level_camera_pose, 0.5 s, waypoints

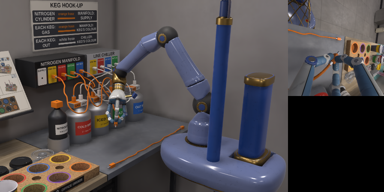R -118 534 1546, -2 80 -60, -82 -36 -45, 7, tips 0 -15 146, 4 2 141, -13 7 146. Base. Camera 702, 1 26 97, 100 -2 0
R471634637498580440418464455007t500500500i500500500m500500500 B500500500

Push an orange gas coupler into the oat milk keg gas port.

R483610655493593464425471440000t499516491i494496497m516483487
